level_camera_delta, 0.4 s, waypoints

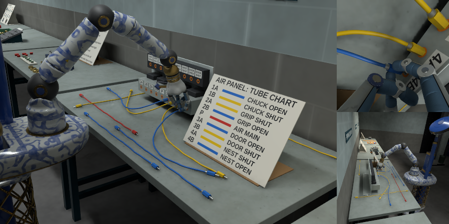R 69 533 1448, 25 95 18, 77 -31 56, 17, tips 0 28 101, 11 1 144, -11 1 144. Base. Camera 609, 1 36 93, 100 -2 0

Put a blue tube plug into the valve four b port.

R503498502500500500499t500500501i479497488m521498488 B500500500
